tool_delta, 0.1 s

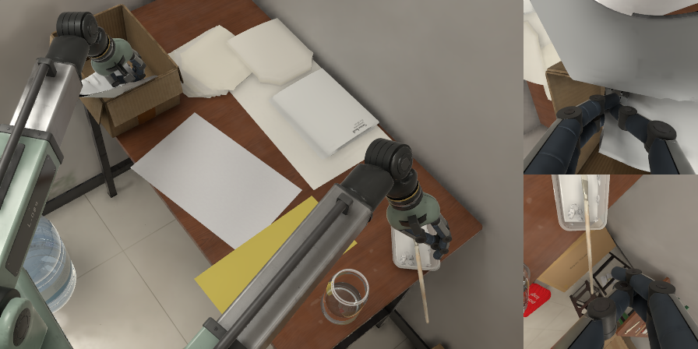R 390 977 472, 51 83 -24, 86 -50 9, 0, tips 0 27 140, 12 9 148, -12 9 149. L -208 1032 905, 30 89 34, -74 44 -51, 0, tips 0 6 146, 12 2 146, -12 -3 147. Camera 1155, 7 84 53, 100 -8 0

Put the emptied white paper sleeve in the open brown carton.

R496507501501497502500t500505496i500504501m500503501 L502508516500500500500t500488494i500506497m500511495
